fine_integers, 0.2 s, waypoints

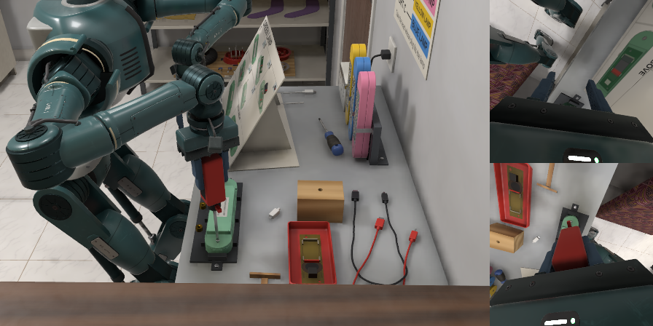R 336 -343 982, 1 -1 -100, -86 -50 0, 42. L 250 7 889, 0 -1 -100, 94 34 -1, 60. Base. Camera 468 -1212 1638, -6 81 -58, 100 5 -3
33608,-34295,98185,27209,-15608,202,4181,25021,656,88898,17979,25758,-116,6008,0,0,0

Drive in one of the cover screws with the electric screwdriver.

33586,-34354,96800,27266,-15657,110,3204,25147,535,88866,17995,25787,-120,6008,-11,9,0
